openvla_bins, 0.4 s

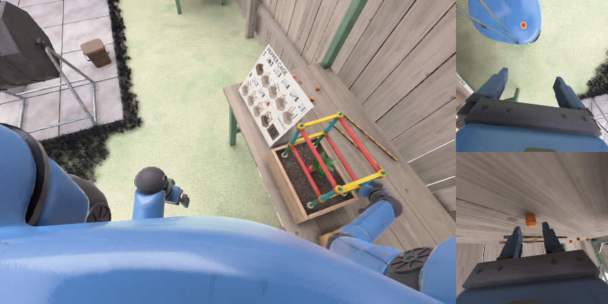R 616 141 916, 22 -24 95, -95 -29 14, 42. L -198 174 717, 0 44 90, -98 -17 9, 94. Base. Camera 1603, 0 -44 -90

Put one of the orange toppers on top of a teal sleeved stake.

128 133 139 128 128 128 1 128 128 128 128 128 128 255 128 128 128
